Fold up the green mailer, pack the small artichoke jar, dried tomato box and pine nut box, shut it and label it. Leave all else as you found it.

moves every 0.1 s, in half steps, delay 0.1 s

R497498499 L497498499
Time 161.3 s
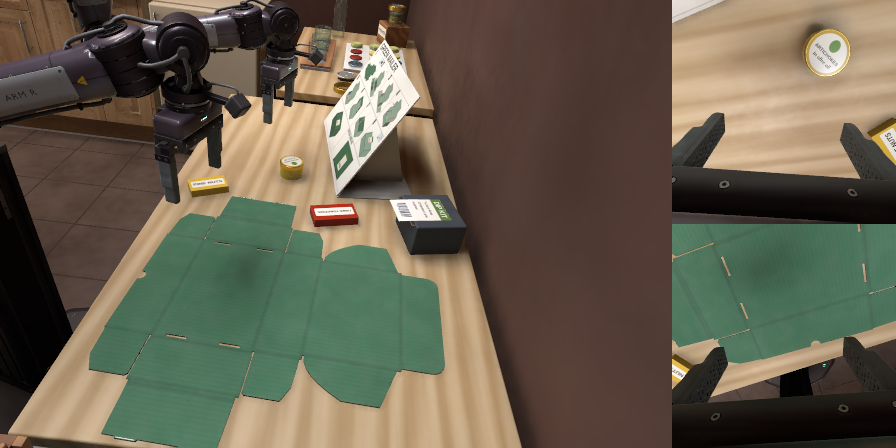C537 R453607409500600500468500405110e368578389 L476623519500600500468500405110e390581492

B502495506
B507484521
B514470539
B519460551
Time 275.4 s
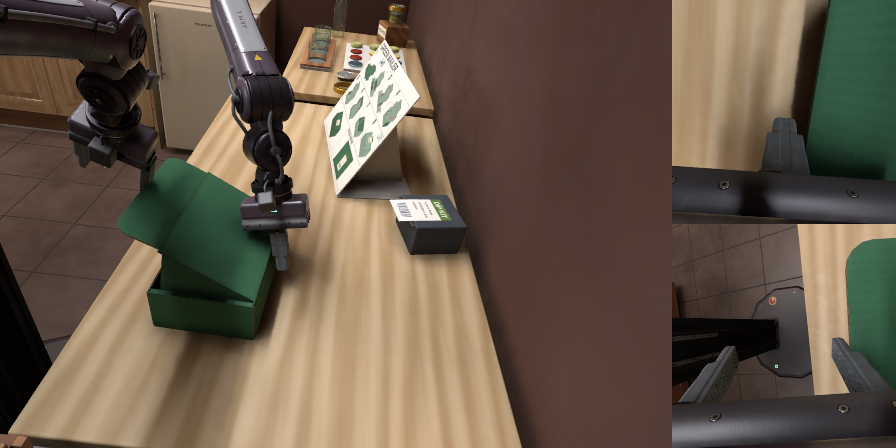C537 R419612414472589536594533492088e427524319 L491645403518595473402520503000e448538477

R515546499499502485503e503516509
R521546499499502485503e505514513
R531542497498502484500
R539540496498502484500
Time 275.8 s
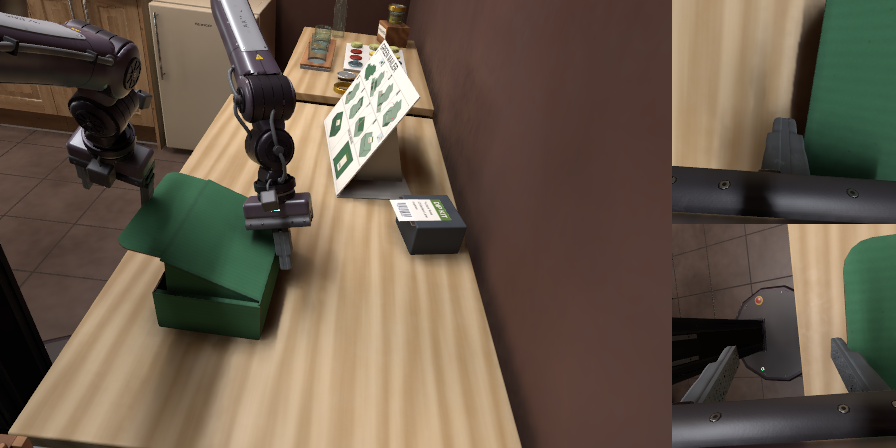C537 R418621414479591536597525493086e428528321 L493644403520594473402521503000e448538477

R550538496498502484500
R557530498499502481500
R546510502500502483500
R540490509499502481500
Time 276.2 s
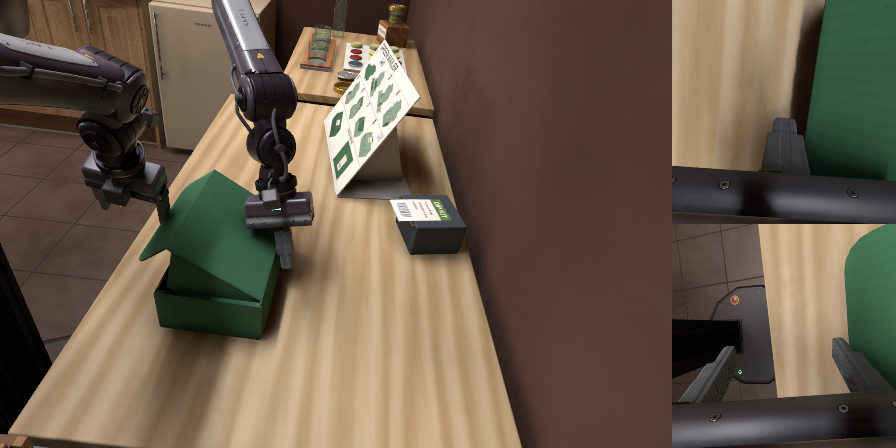C537 R426630413490593534599514492089e428531322 L493644403519594473402520503000e448537477

R542486516498500473500 L489506498500498494500
R543490523499500468500e511490519 L491508499498496488500
R532500518500500470500e509496518 L495512498496494484500
R519510510501500474500 L496514500497494480500
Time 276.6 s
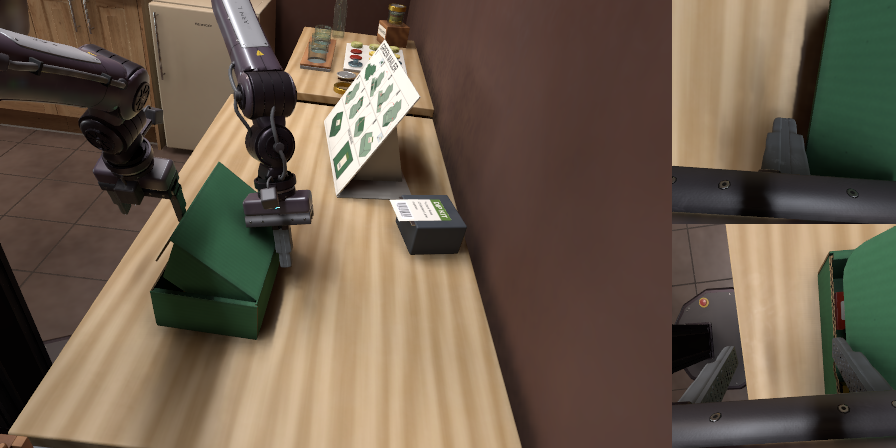C537 R433629415505594533600498491090e430530325 L492643403520594474402521503000e448536477

R510516505501498478500 L497516497496494478500
R510518503499498481500 L499516496495492476500
R510520503499500481500 L500516496495492476500
R506516500500500483493 L500516496495492476500
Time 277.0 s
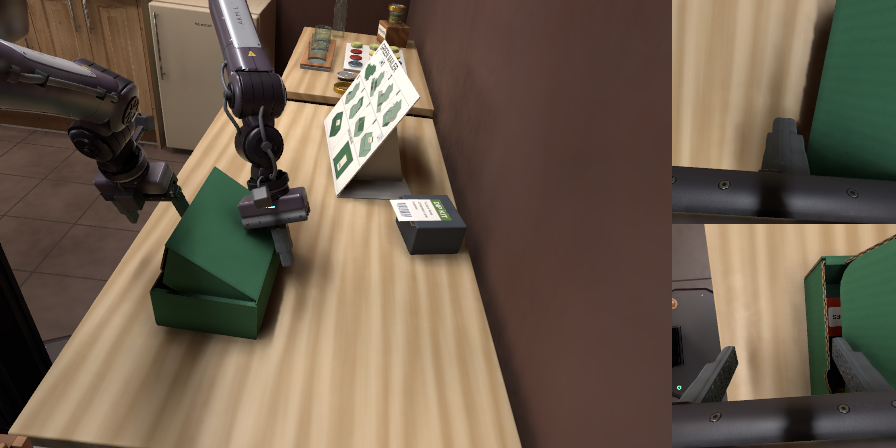C537 R435634416518593532598484492090e430533327 L493642403530592474405531500000e447537480

R493500494 L500514496497494480500e497512499
R480486486500500494485 L500508496496496484500
R474480482 L500508496496494482500
R471482479502500499481 L503504497496492478500
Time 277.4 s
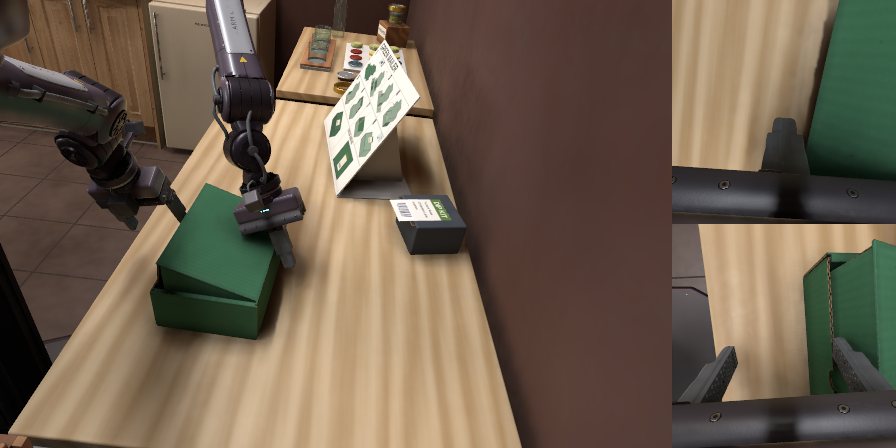C537 R433635415525591532597476492090e429535326 L494643403540588474409541498000e447538480

R491484448501500504500e478470446 L503502497497492474500
R513484410501500508495e455456412 L505502496496492472500
R524486393502500510500e428470392 L505502496496492472500
R525488390502500510496e420476406 L505502496497492474500
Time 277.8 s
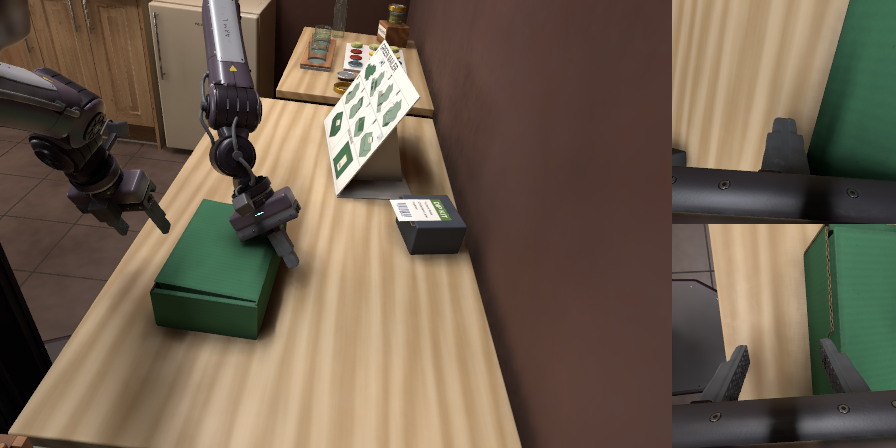C537 R431632403523592532597479492066e423529314 L496643403555579474417555492000e447539481

R523488391500500511500e416484418 L500502496497496482500
R527486394500500511496e417488433 L500502496
R526488392500500511500e425484447 L504492499497496493500
R526486392502500510496e437476462 L513480506499496492510
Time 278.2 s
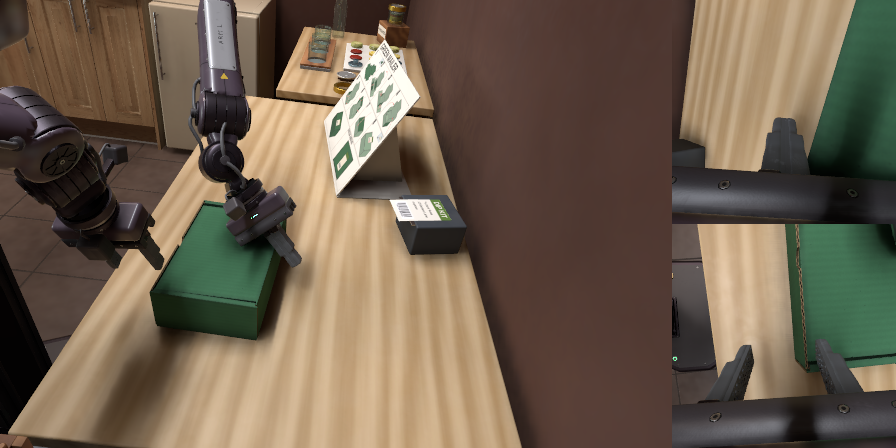C537 R437629379515593533599487492058e404526295 L497642403564573475423563491000e446540481

R525486395502500510500 L544478537504492494500
R524486399500500511497 L570482572511486496519e500486513
R520488409500500511500 L581486591516484496500e501486508
R518488423499500509500 L581488591516484496528e501492504
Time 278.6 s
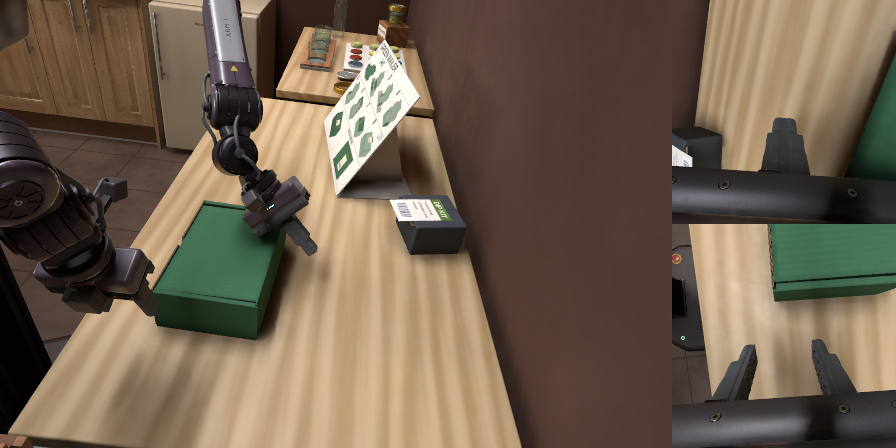C537 R443626355508594534600495492051e391521288 L506638411567572482426566489000e447538483

R511492443 L581488591516484496500e501496502
R506494464499500503500 L578486590516484496518e502500493
R503496484 L572488584515484499500e501502487
L564490574513486500503e502506482
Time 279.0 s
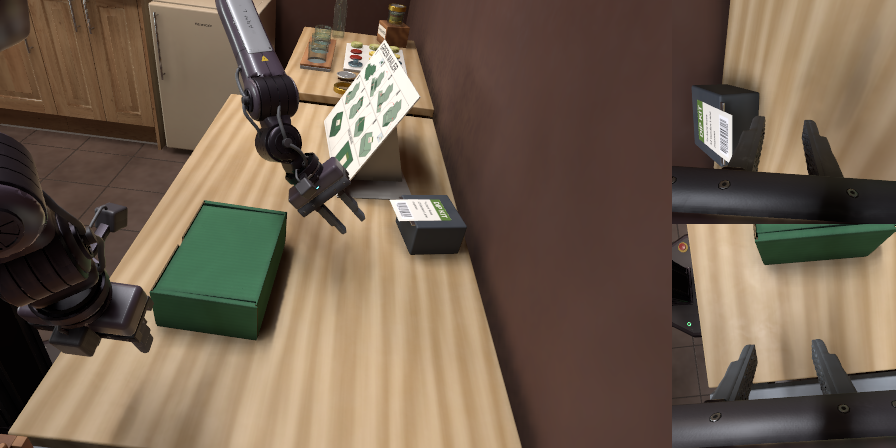C537 R446624341503594534600500492051e387519286 L524636431570572500429569489037e447536485

L548492559510490498500
L530494540507494497500
L513496519
L502496506
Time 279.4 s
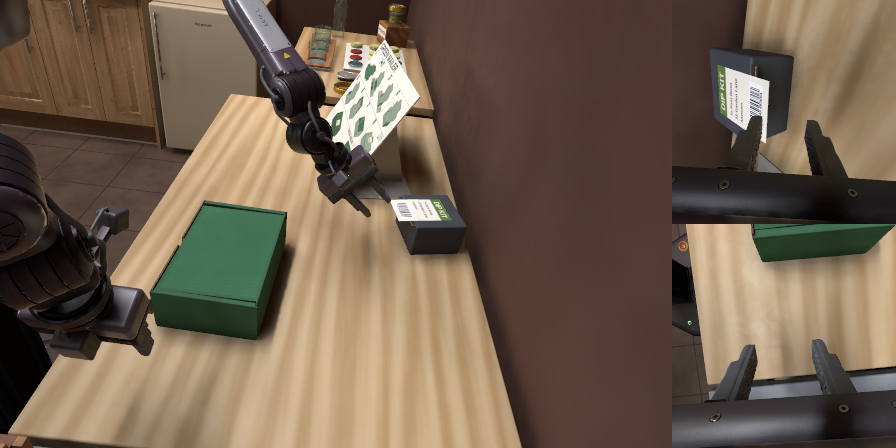C537 R446624341503594534600500492051e388519287 L536634444570571511430571489040e447537483

L498496501500500500500
hold
hold
hold
